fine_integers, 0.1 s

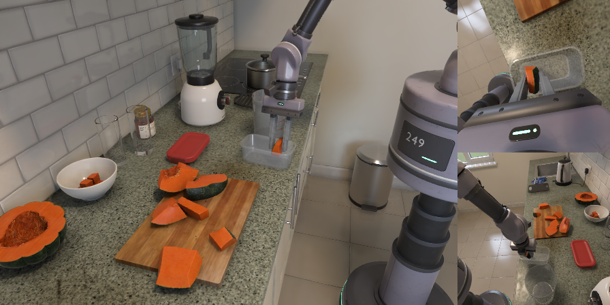R 445 -251 55, 16 13 -98, 59 -80 0, 28. Camera 961 468 547, -38 -78 -50, -89 45 -3
44491,-25117,5514,-29045,-9541,-3022,2816

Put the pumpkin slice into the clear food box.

44497,-25160,3170,-29092,-9551,-3064,2234
